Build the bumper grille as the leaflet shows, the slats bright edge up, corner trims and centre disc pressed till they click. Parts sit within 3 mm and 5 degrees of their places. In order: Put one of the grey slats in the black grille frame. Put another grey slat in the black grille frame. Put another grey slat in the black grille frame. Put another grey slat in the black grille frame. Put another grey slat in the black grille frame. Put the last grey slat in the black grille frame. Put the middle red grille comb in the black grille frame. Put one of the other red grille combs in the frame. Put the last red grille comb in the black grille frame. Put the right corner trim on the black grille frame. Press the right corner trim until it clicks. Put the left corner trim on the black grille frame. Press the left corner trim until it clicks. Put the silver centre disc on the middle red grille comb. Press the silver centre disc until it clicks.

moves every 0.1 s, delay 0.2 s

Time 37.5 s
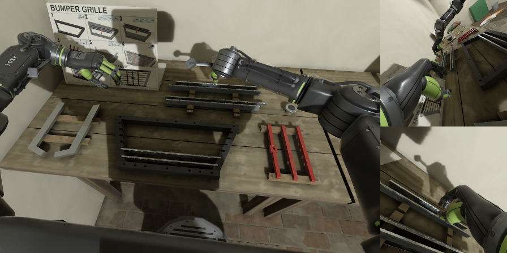C555 R522614390502598521508479597011t515534624i524560625m506560625r490540566l479539560e578564303 L428605370542591502409542493039t515480624i524426625m507426625r490460566l478461559e393565298 E506555

R501511500
hold
hold
hold
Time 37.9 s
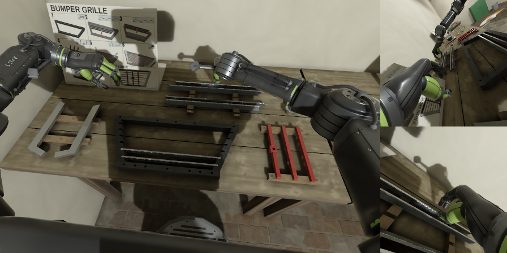C555 R525620394502598522508478597011t515534624i524560625m506560625r490540566l479539560e576567303 L428605370542591502409542493039t515480624i524426625m507426625r490460566l478461559e393566298 E506555

R500505499
R500510498
R500510498
R500509499
R501509498
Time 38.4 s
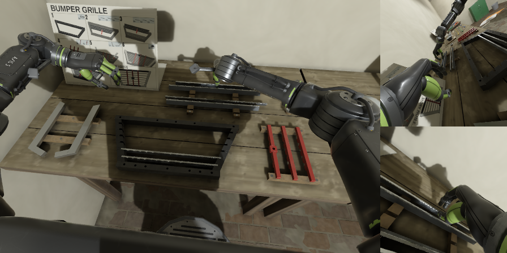C555 R524622394502598522508478597011t515534624i524560625m506560625r490540566l479539560e575568303 L428605370542591502409542493039t515480624i524426625m507426625r490460566l478461559e393566298 E506555

R501508498
hold
Rt500495501
Rt500500501i500495500m500495500
